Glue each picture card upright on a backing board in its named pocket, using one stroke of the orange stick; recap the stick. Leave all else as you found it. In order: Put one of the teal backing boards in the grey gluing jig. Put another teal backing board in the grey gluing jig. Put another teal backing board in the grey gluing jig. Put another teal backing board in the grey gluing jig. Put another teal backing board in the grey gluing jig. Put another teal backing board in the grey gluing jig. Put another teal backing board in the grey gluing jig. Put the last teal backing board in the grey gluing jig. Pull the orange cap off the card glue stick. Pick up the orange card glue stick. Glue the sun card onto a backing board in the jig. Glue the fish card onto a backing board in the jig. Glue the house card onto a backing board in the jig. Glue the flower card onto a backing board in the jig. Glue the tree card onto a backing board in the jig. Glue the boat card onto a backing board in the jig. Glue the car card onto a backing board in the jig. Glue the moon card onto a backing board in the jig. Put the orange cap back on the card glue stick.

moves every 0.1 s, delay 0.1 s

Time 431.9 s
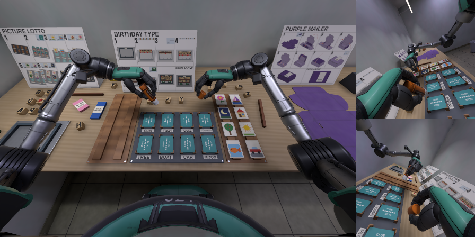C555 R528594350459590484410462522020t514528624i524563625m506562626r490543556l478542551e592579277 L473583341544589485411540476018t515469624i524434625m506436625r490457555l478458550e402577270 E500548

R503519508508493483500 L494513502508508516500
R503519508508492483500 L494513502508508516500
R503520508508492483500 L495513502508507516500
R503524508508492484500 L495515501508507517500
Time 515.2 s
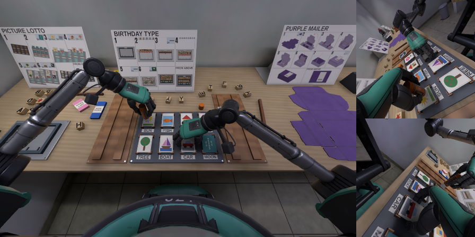C555 R512617303498600499400498499053t515512624i524579625m506579625r490541559l479540553e603583258 L467599331500600501400500499018t515469624i524435625m506437625r490457555l478458550e396572268 E500548

R500501500t500503500i500499500m500499500
Rt500499500i500499500m500499500
R500502500i500501500m500501500
R500500500t500498500i500502500m500502500
R500496500t500498500i500503500m500503500
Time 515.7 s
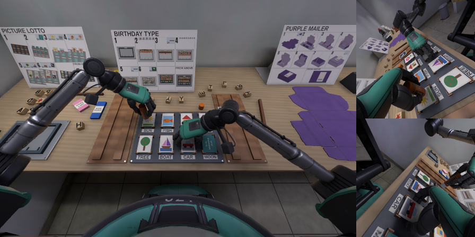C555 R512617303498600499400498500054t515510624i524579625m506580625r490541559l479540553e603583258 L467599331500600501400500499018t515469624i524435625m506437625r490457555l478458550e396572268 E500548

R501491499t500497500i500503500m500503500
R506490500500500498500t500496500i500506500m500506500r500500502l500500502
R512491500500500497500t500498500r500499505l501498503
R517494500500500496500l501498503
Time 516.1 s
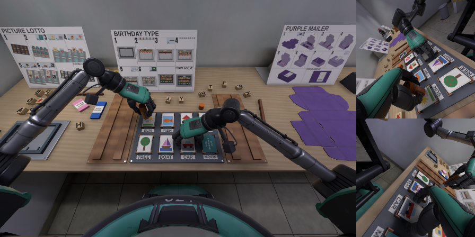C555 R512615303499600499400499500061t515508624i524583625m506584625r490541559l478540554e603583259 L467599331500600501400500499018t515469624i524435625m506437625r490457555l478458550e396572268 E500548

R518498500500500496500m500501500r500499505l501498503
R516502500500500496500r500500502l500500502
R511505500499500497500r500500502
R506505500l500501501
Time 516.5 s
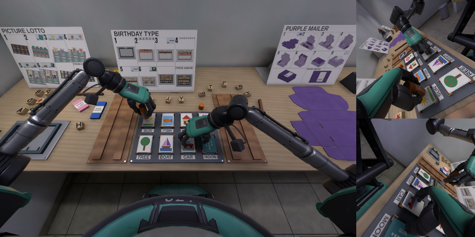C555 R519614303504600499400504500065t515507624i524587625m506587625r490540565l479538558e607579258 L467599331500600501400500499018t515469624i524435625m506437625r490457555l478458550e396572268 E500548

R502504500500500499500r500500501l500500501
R501503499r500500501l500500501
hold
hold
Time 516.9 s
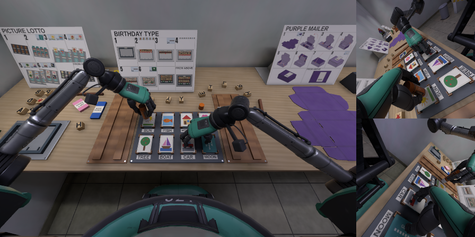C555 R521615303505600499400505500065t515507624i524587625m506587625r490540566l478539559e608579257 L467599331500600501400500499018t515469624i524435625m506437625r490457555l478458550e396572268 E500548

hold
R501496500 Lt502474490i497517494
R503490502i499500500m500500501
R510485511500500500500
R518486520500500501500 L502499499
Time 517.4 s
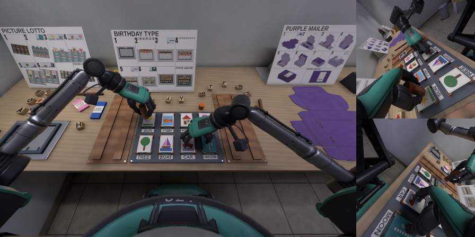C555 R521613303506600499400506500066t515507624i524587625m506587625r490540566l478539559e608579258 L467599331500600501400500499018t515469624i524435625m506437625r490457555l478458550e396572268 E500548

R528491530 L511499497
R534496536500500501500i501500500 L523500494
R538499540500500502500 L538500490
R538500540 L549500487
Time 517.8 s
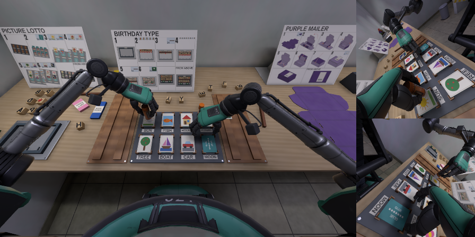C555 R531609314504600499400504500066t515507624i523587625m506587626r490540566l478539559e611575260 L471599330500600501400500499018t515469624i524435625m506437625r490457555l478458550e398573269 E500548

R538500540500500502500 L556500485
R538500540 L557500484
R538499540500500502500 L556500484
R536499539 L555500484
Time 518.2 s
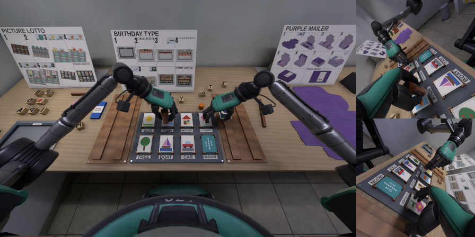C555 R546610330501600499400501500066t515507624i524587625m506587626r490540566l478539559e610572263 L491599324499600501400499500018t515469624i524435625m506437625r490457555l478458550e408578275 E500548

R531501532501500501500 L555500485
R523504524 L556500485
R514506514 L556500484
R506506506500500500500 L554500484
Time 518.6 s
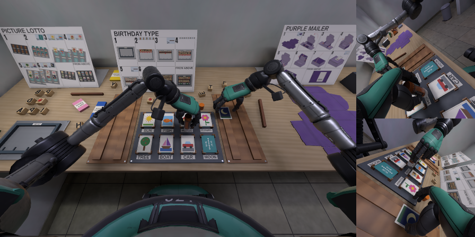C555 R558610343499600499400499499066t515507624i524587625m506587626r490540566l478539559e608571269 L514600318499600500400499500018t515469624i524435625m506437625r490457555l478458550e422581282 E500548

R501504501 L545503487
R500501500 L533506491
L518509495
L507508498
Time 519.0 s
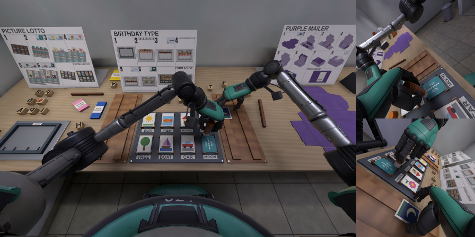C555 R560612345499600499400499499066t515507624i524587625m506587626r490540566l478539559e607571270 L532601313499600501400499500018t515469624i524435625m506437625r490457555l478458550e436582286 E500548

hold
L500501499
hold
L500500500
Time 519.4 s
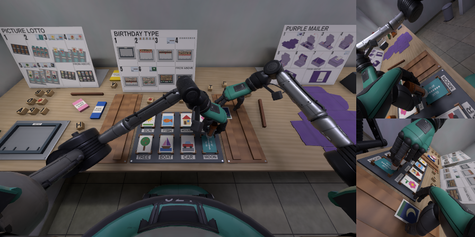C555 R560612345499600499400499499066t515507624i524587625m506587626r490540566l478539559e607571270 L534603312500600501400500500018t515469624i524435625m506437625r490457555l478458550e437583285 E500548

hold
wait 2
R499506499 L500503500
R499513499501501501500 L500507500
R499516499 L500509500
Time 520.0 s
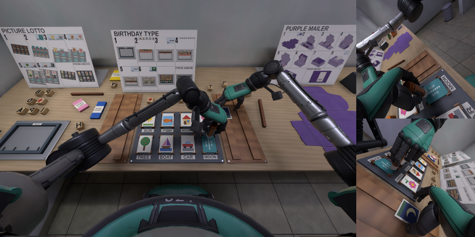C555 R560613345499600499400499500066t515507624i524587625m506587626r490540566l478539559e607571270 L534604313500600501400500500018t515469624i524435625m506437625r490457555l478458550e437583285 E500548

R500513500 L500507500
R500509500 L500505500
R500506500 L500503500t504474490m501510496
hold
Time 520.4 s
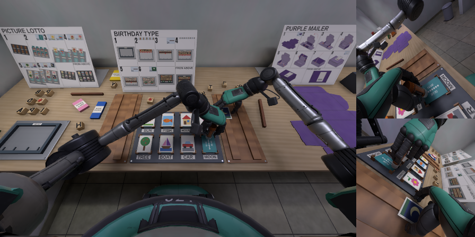C555 R560618345498600500400498500066t515507624i524587625m506587626r490540566l478539559e606573269 L534607313500600501400500500018t515469624i524435625m506437625r490457555l478458550e437584284 E500548

L499502500
L499502500499500500500
hold
hold
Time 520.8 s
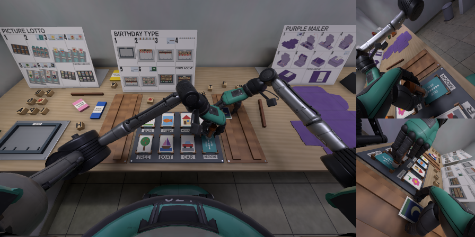C555 R560619345498600500400498500066t515507624i524587625m506587626r490540566l478539559e606573269 L534607313500600501400500500018t515469624i524435625m507437625r490457555l478458550e437584284 E500548

Rt500505500i500494500m500495499 L500503497
R500500500 L500503493
Rm500495500 L499503488
Rt500504500i500495500m500495500 L499503484
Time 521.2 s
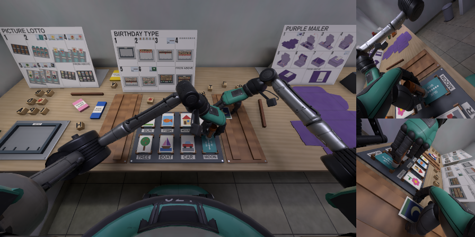C555 R560619345498600500400498500058t515510624i524583625m506583625r490540566l478539559e606573269 L534607312500600501400500499018t515469624i524435625m507437625r490457555l478458550e436584284 E500548

Rt500504500i500495500m500495500 L499503482
Rt500499500i500495500m500495500 L500502482
Rt500503500i499499500m500499500 L500502482
Rt500508500i499499500m500499500r500500497l501501498 L500502482
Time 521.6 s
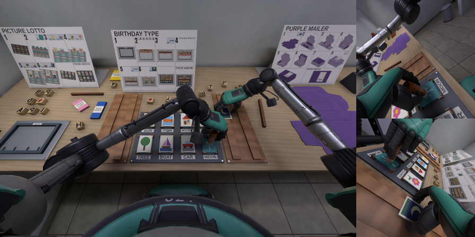C555 R560619345498600500400498500054t515511625i524579625m506579625r490540566l478539559e606573269 L534607306500600501400500499018t515469624i524435625m507437625r490457555l478458550e435586282 E500548

L499502484
Ri500497500m500498499r500500497l501501497 L499502487
Rm500496499r500500497l500500498 L500502491
Rr500500497l500500498 L500502495
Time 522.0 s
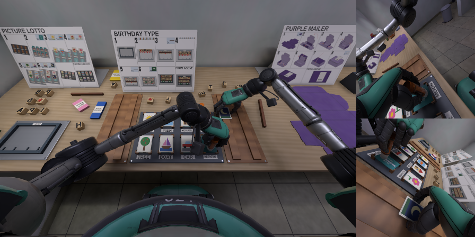C555 R560619345498600500400498500053t515512625i523580625m506580626r490540563l479540557e606573269 L534607300500600501400500499018t515469624i524435625m507437625r490457555l478458550e434587280 E500548

Rr500500497l500500498 Lt505474490
hold
Rr500501498l500501498
L499499499
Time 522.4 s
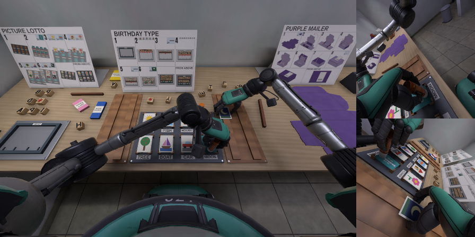C555 R560619345498600500400498500053t515512625i524580626m506580625r490540560l479540554e606573269 L534607299500600501400500499018t515469624i524435625m507437625r490457555l478458550e434587280 E500548

L499494499
L497485501
L494475505
R500496500 L484475512
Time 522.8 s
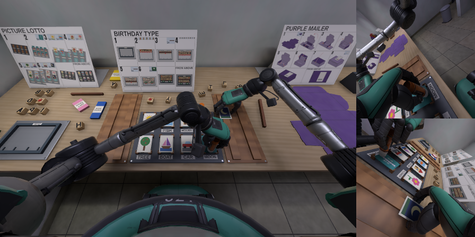C555 R560619345498600500400498500053t515512625i524580626m506580625r490541559l478541553e606573269 L534604299500600500400500500018t516469624i524435625m507437625r490457555l478458550e434587281 E500548

R500489500r500501499 L470485521
R496482495 L460495528
R490478486 L456499531
R483481472 L457500531
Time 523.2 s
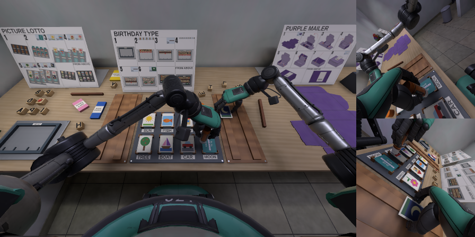C555 R559615344498600500400498500053t515512625i524579626m506580625r490542558l478541553e607573268 L524598306500600500400500499018t516469624i524435625m507437625r490457555l478458550e427583282 E500548

R476489460 L457500531
R471497451 L458500530
R468500449 L457500531
R468501448e513494475 L460500529
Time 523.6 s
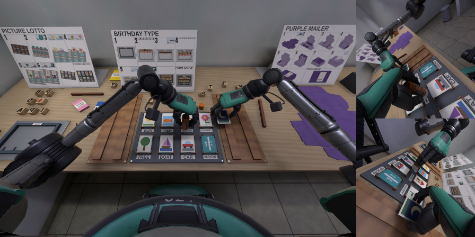C555 R551610330499600500400499500053t515512625i524579626m506580625r490542558l478541553e612572260 L506598318500600500400500500018t516469624i524435625m507437625r490457555l478458550e416580280 E500548

R468501449 L464500526
R471501453 L472501519
R477502462 L480504514
R484503475 L489505508
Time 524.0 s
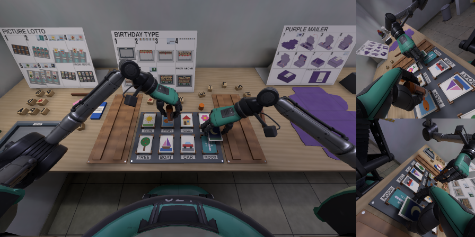C555 R538611310499600500400499500053t515512625i524579626m506580625r490542558l478541553e617570251 L492598329500600500400500500018t516469624i524435625m507437625r490457555l478458550e410577278 E500548

R492505487499499500500 L496503504
R497505494 L499501501
R499503498
hold
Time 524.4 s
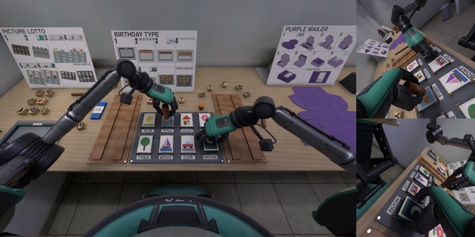C555 R534612303499600499400499500053t515512625i524579626m506580625r490542558l478541553e618570248 L489600331500600500400500499018t516469624i524435625m507437625r490457555l478458550e409577278 E500548

hold
hold
hold
R501504501500501500500
R501508501
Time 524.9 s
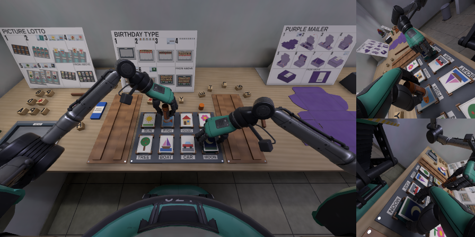C555 R534613303499600499400499500053t515512625i524579626m506580625r490542558l478541553e618571248 L489600331500600500400500499018t516469624i524435625m507437625r490457555l478458550e409577278 E500548

R501510500500501500500
R500509500
R500506500
R500504500
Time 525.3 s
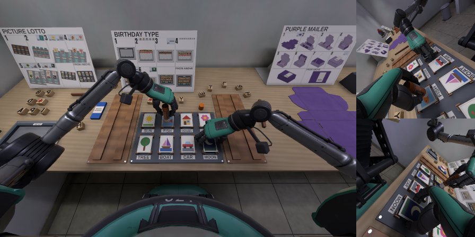C555 R534617303499600499400499501053t515512625i524579626m506580625r490542558l478541553e617571248 L489600331500600500400500499018t516469624i524435625m507437625r490457555l478458550e409577278 E500548

Lt502474490
hold
hold
R500501500t501505500i500497500m499498500
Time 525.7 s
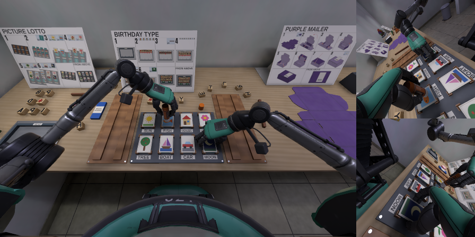C555 R534617303499600499400499501053t515512625i524579626m506580625r490542558l478541553e617571247 L489600331500600500400500499018t516469624i524435625m507437625r490457555l478458550e409577278 E500548

Rt500502500i500499500m500499500
R500502499t500499500i500501500m500501500
R500500499t500499500i500502500
R500496500t500498500i500502500m500502500
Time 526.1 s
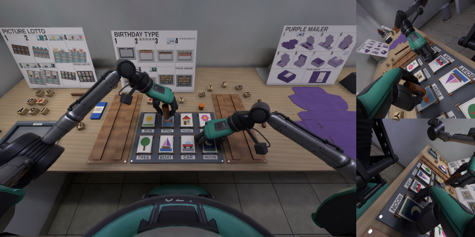C555 R534618303499600499400499501055t515511625i524580626m506581625r490542558l478541553e617572247 L489600331500600500400500499018t516469624i524435625m507437625r490457555l478458550e409577278 E500548

R501491500t500497500i500503500m500503500
R507490500500500499500t500495500i500506500m500506500r500500501l500500501
R512492500500500497500t500497500i500505500m500505500r500498503l500499503
R517495500500499496500r500497504l500499504
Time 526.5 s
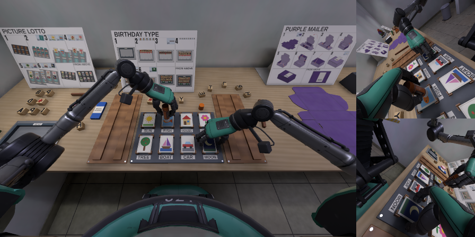C555 R536615303499600499400499501063t515507625i524585626m506585625r490542559l478541553e618570247 L489600331500600500400500499018t516469624i524435625m507437625r490457555l478458550e409577278 E500548

R518498500500499496500r500498504l501499504
R515502499500499497500l501499503
R511504499500500498500r500500502l500500502
R506505500r500500502l500500502
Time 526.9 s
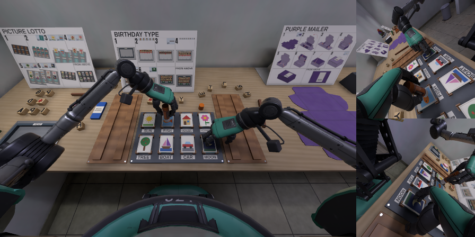C555 R542615303504600500400504500065t515507625i524587626m506587625r490539563l479539558e621566246 L489600331500600500400500499018t516469624i524435625m507437625r490457555l478458550e409577278 E500548

R502504500500500499500
R501504500
Rr500501501
hold
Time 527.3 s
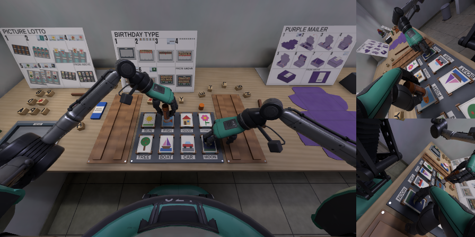C555 R543615303504600500400504500065t515507625i524587625m506587625r490539565l479539560e621565246 L489600331500600500400500499018t516469624i524435625m507437625r490457555l478458550e409577278 E500548

hold
R501497500t500503500i500495500m500494501
R500491502t500509499i500489500m500489500
R498483510t500510500
R495481521500500500500t500503500i500495500
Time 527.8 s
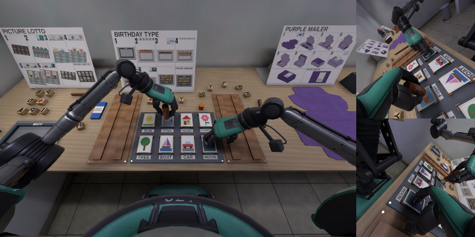C555 R543614303505600500400505500058t515510625i524582626m506582626r490540566l479539560e621565246 L489600331500600500400500499018t516469624i524435625m507437625r490457555l478458550e409577278 E500548

R493486535500500501500t500503500i500498500
R490494546i500498500m500499500
R489499552500500502500t500506499i499496499m500497499r500500497l500500497
R489499553t500501500i499500500m500499500r500500501l501500500
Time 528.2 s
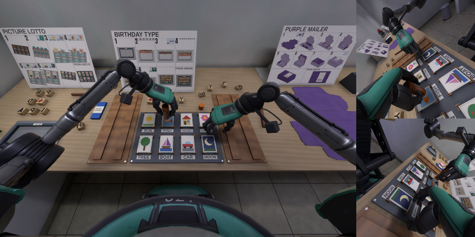C555 R541609316504600499400504500046t515516625i524576626m506576625r490540566l479539560e615571256 L489599331500600500400500499018t516469624i524435625m507437625r490457555l478458550e409577278 E500548

R489499552500500502500i500501500m500501500r500500501
R489499552t500499500
R489500552501500501500
R490500551501501501500
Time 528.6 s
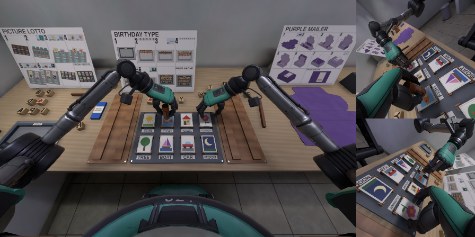C555 R536609337501600498400501499044t515517624i524576625m506576625r490540566l479539560e602575272 L489600331500600500400500499018t516469624i524435625m507437625r490457555l478458550e409577278 E500548

R491502542501501502500
R494505531
R497507518
R499507508
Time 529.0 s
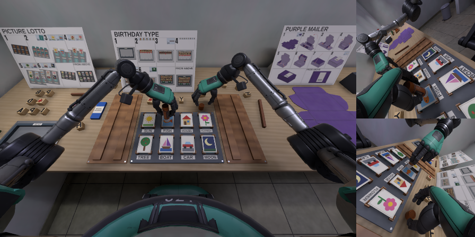C555 R532610354500600498400500500044t515517624i524576625m506576625r490540566l479539560e591573284 L489600331500600500400500499018t516469624i524435625m507437625r490457555l478458550e409576278 E500548

hold
R501502500
hold
hold
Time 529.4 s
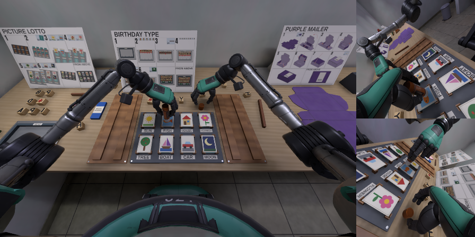C555 R532612356500600499400500500044t515517624i524576625m506576625r490540566l479539560e589573285 L489600331500600500400500499018t516469624i524435625m507437625r490457555l478458550e409577278 E500548

hold
R500505500t500502500i500499500m500498500
R500511500501499501500t500504500i500498500m500499500
R500516500t500502500i500499500m500499500
R500516501t500504500i500498500m500499500
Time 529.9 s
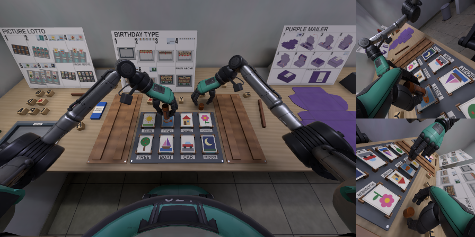C555 R532614356499600500400499500041t515519624i524575625m506575625r490540566l479539560e589574284 L489600331500600500400500499018t516469624i524435625m507437625r490457555l478458550e409577278 E500548

R500513501t500499500i499500500
R500511500i500501500
R500508499i500501500
R500505499
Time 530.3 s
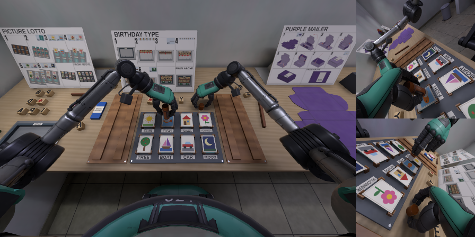C555 R532619357499600500400499499039t515520624i523574625m506574625r490540566l479539560e588575284 L489600331500600500400500499018t516469624i524435625m507437625r490457555l478458550e409577278 E500548

R500502500
hold
R500500500
hold
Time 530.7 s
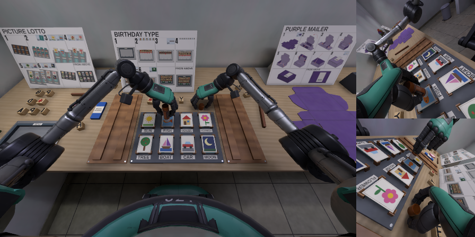C555 R532621357499600500400499499040t515519624i524575625m506574625r490540566l479539560e588576283 L489600331500600500400500499018t516469624i524435625m507437625r490457555l478458550e409577278 E500548

hold
Rt500505500i500495500m500496500
hold
Ri500495500m500496500
Rt500504500i500495500m500496500
Rt500503500i500495500m500496500
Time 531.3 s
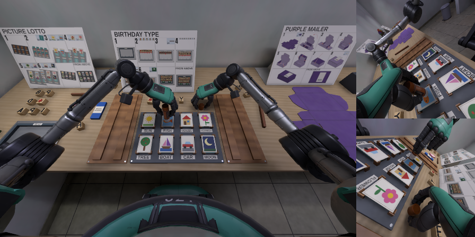C555 R532621357499600500400499499031t515524624i524570625m506570625r490540566l479539560e588576283 L489600331500600500400500499018t516469624i524435625m507437625r490457555l478458550e409577278 E500548

Rt500503500i500495500m500496500
Rt500504500i500495500m500496500
Rt500504500i500495500m500496500
Rt500499500i500500499m500496501
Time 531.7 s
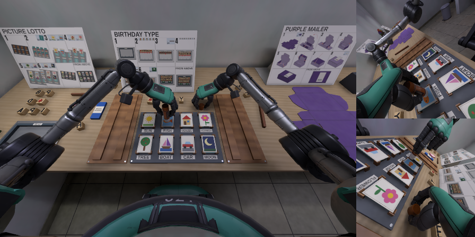C555 R532621357499600500400499499024t515526624i524565626m506565625r490540566l479539560e588576283 L489600331500600500400500499018t516469624i524435625m507437625r490457555l478458550e409577278 E500548

Rm500496501
Rt500503500i500497500m500500499
Rt501512498i499493499m500498498r500500499l500500499
Rt501517496i499491498m500496497r500500497l500500497
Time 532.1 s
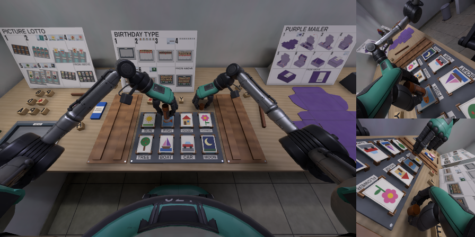C555 R532621357499600500400499499023t515526625i524564626m506563625r490540566l479539560e588576283 L489600331500600500400500499018t516469624i524435625m507437625r490457555l478458550e409577278 E500548

Rt501513497i499493498
R500496500t502514496i499492498r500500497 L499498500500499498500
R500489500r500500497l501500498 L498494501498498495500
R500478499499501501500m499495498l501500498 L496489502496496491500
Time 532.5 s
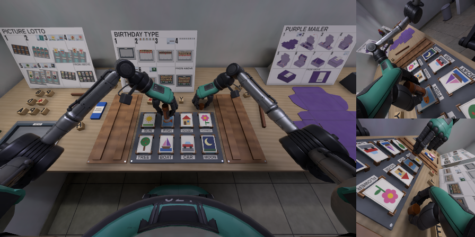C555 R532620356499600500400499499020t515528624i524564626m507563625r491540563l479539557e588576283 L489599331502600500400502499018t516469624i524435625m507437625r490457555l478458550e409577277 E500548

R499467498498501503500i498491497m499494498r500500497l500500498 L495485503494494487500
R498463496497503507500t501514496r500500497l500500498 L494483503492492484500
R497466494495506512500i498490497m500494498l500500498 L494482503492492482500
R497474491492508516500t502516496r499501497l500501498 L494482504492492482500
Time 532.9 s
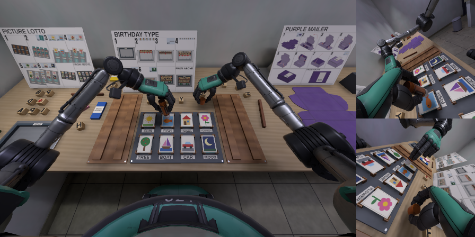C555 R532608355492600497400492502020t515528624i524563626m506563625r491540559l479539554e590574284 L488593332520598492403519489018t516469624i524435625m507437625r490457555l478458550e407578274 E500548

R497477491491508518500t502518495i498489497m500493498l500501498 L494482504492492483500
R497478491491508518500t502519494m500493497 L494483504491492483500
R497478491492508518500r500501499l500501499 L494483503491492483500
R496478491492508518500r500502499l500501499e507508487 L494483502492492483500
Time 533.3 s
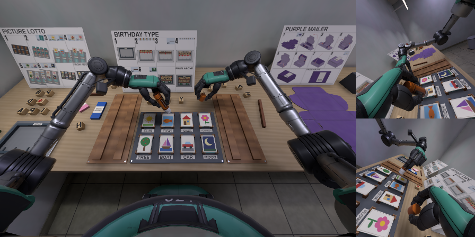C555 R529598352468594488406470516020t515528624i524563626m506563625r490541557l479540552e592576280 L486586333544588485412540475018t516469624i524435625m507437625r490457555l478458550e405581269 E500548

R496479491492508518500i498488496 L495482502492492483500
R496479490491508518500 L495483503492492483500
R496479490491508518500 L495483503492492483500
R496479490492508518500 L495484503492492482500
